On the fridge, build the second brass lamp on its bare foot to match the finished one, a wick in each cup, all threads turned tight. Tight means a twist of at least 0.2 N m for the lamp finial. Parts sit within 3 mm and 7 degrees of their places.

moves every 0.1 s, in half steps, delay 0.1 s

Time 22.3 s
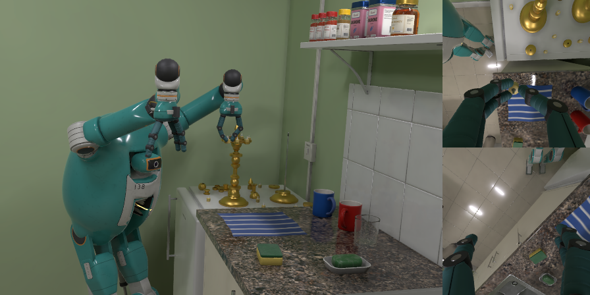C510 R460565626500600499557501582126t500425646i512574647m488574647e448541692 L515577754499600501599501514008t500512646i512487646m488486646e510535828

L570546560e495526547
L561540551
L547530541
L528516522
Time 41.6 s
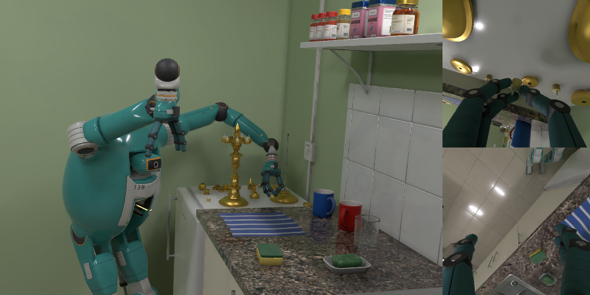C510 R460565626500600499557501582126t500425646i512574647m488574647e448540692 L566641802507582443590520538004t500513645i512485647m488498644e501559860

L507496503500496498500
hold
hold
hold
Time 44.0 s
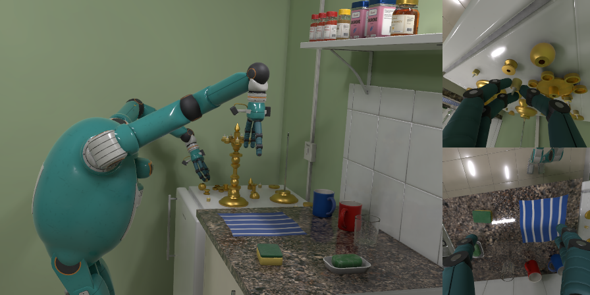C510 R531565655500600499483501598126t500425646i512574647m488574647e476540694 L483640857547582466534519592004t500513645i512485647m488498644e393559850

B501490521
B500495511
hold
hold
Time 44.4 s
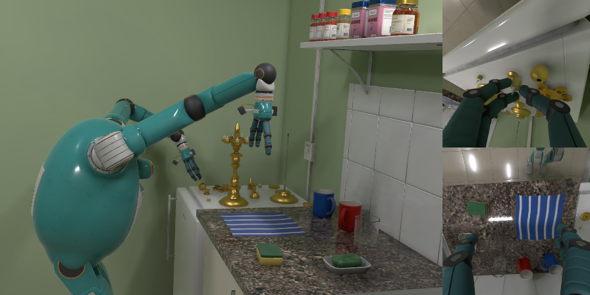C510 R535565660500600499477501597126t500425646i512574647m488574647e478540695 L476640858548582468529519594004t500513645i512485647m488498644e388559847

hold
L500500500
hold
hold
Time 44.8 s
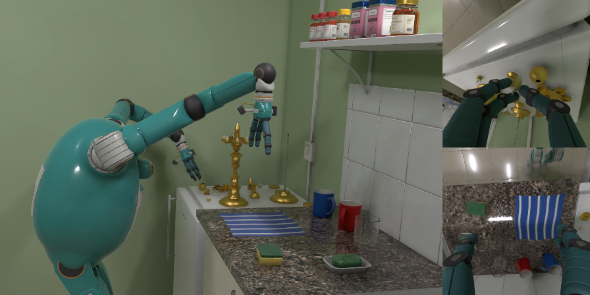C510 R534565660501600499477501597126t500425646i512574647m488574647e478540695 L476640858548582468529519594004t500513645i512485647m488498644e388559847

hold
L521500515500492500500
L542500532500482500500
L560500545500474502500
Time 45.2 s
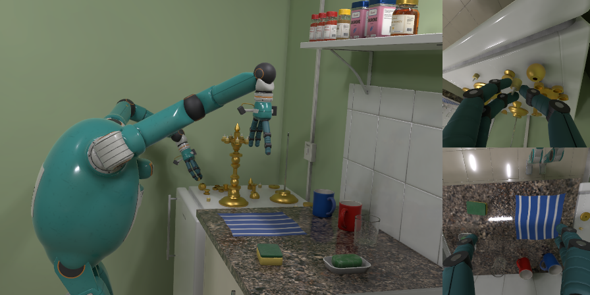C510 R534565660501600499477501597126t500425646i512574647m488574647e478540695 L480640861550582471523519595004t500513645i512485647m488498644e391560847

L572498555500468502500
L578496558500466502500
L578498558502466500500
L578504558502466500500
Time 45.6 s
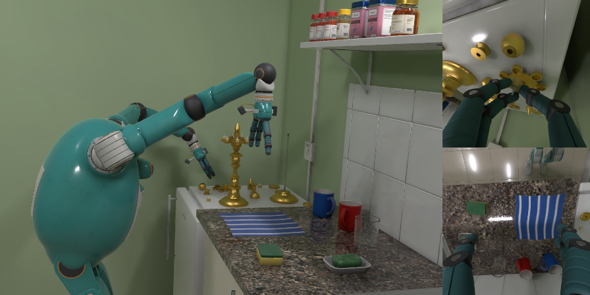C510 R534565660501600499477501597126t500425646i512574647m488574647e478540695 L497640874555582484499519598004t500513645i512485647m488498644e406564847

L576512557502468502500
L562516545500474502500
L542516532500480500500
L521508519
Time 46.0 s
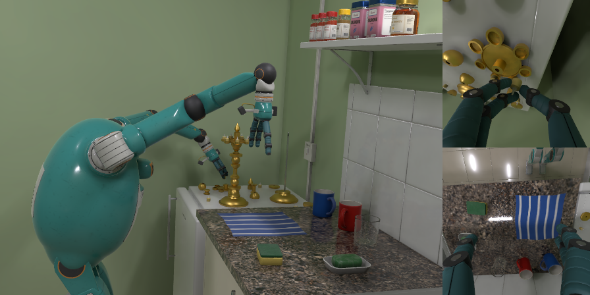C510 R534565660501600499477501597126t500425646i512574647m488574647e478540695 L511643884556583495480519596004t500513645i512485647m488498644e422572842

L507502507502496500500
hold
hold
L498520500
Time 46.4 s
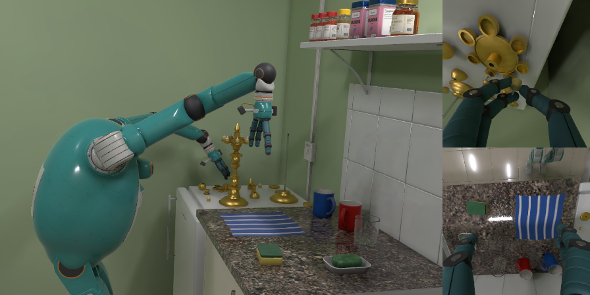C510 R534565660501600499477501597126t500425646i512574647m488574647e478540695 L511643885556583497478519596004t500513645i512485647m488498644e423572842

L496536501
L496534501
L498522500
L500514500
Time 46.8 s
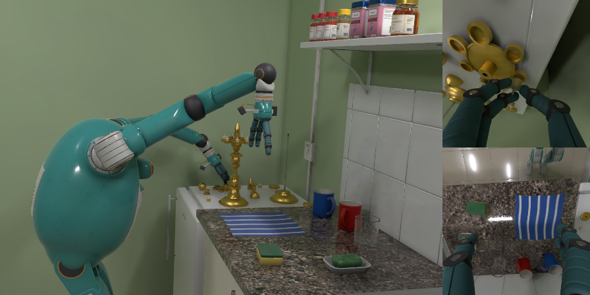C510 R534565660501600499477501597126t500425646i512574647m488574647e478540695 L511649885556583497478518596004t500513645i512485647m488498644e424576842

L500510500t500496499i500509497
L500506500t500499500i500503499
L500506500t500501500i500499500m500499500
Lt500502500i500497500m500498500
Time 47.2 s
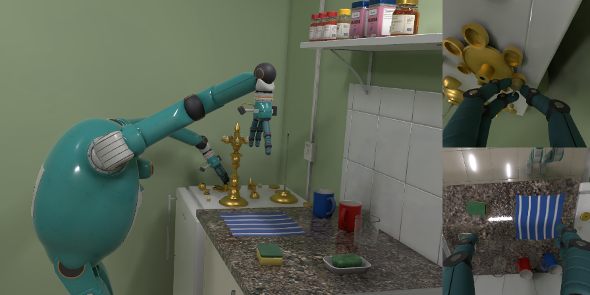C510 R534565660501600499477501597126t500425646i512574647m488574647e478540695 L511651885556583497478518596006t500514646i512485647m488498644e424577842

Lt500503499i500496500m500496500
Lt500504500i500496500m500495501
Lt500509500i500494500m500485502
Lt500506500i500497499m500485502
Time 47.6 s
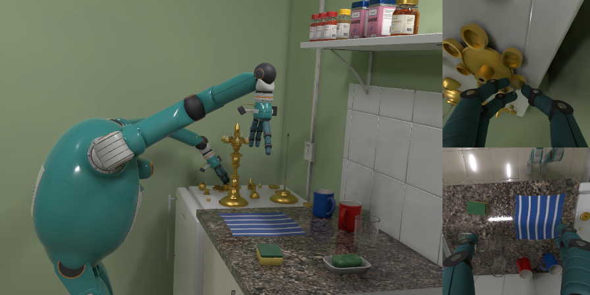C510 R534565660501600499477501597126t500425646i512574647m488574647e478540695 L511651885556583497478518596016t500519645i512480647m488492644e424577842

L500500500t500504500m500487502
hold
L500494498t500502500i500498500m500495501
L503470495
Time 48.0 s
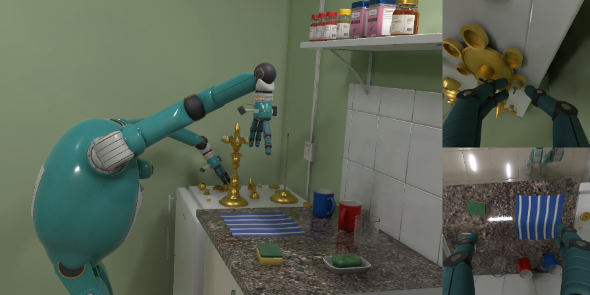C510 R534565660501600499477501597126t500425646i512574647m488574647e478540695 L511651885556583497478518596027t500523645i512478646m488479646e424577842

L506444489500498500500e492450501
L514422475500494502500
L524412460501490504500
L531408451501488504500
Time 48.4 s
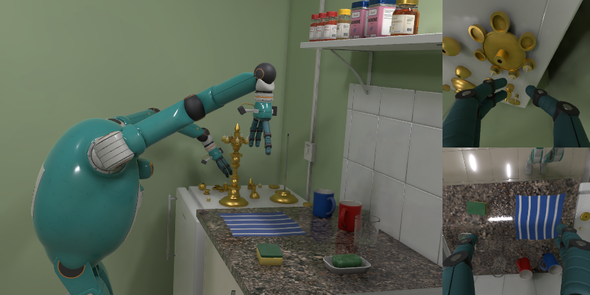C510 R534565660501600499477501597126t500425646i512574647m488574647e478540695 L514635880556583500474518595030t500524645i512477646m488477647e422563841

L532412448501488504500
L532412448501488504500
L534412448501488504500
L534412446500488502500e513452478
